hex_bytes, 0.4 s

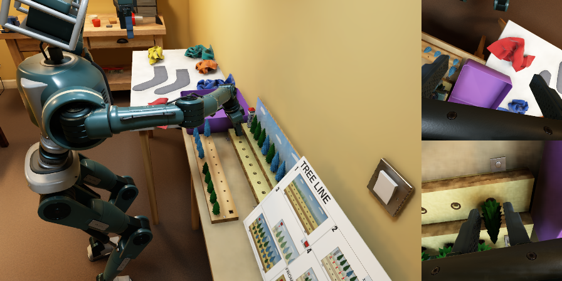R 142 719 1022, 30 95 10, -30 0 95, 31. L -292 312 1053, 0 100 0, -43 0 90, 110. Base. Camera 758, 2 61 80, 100 -3 0

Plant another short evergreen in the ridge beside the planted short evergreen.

8147FA7D5800800800B71800800800800800800000800800800
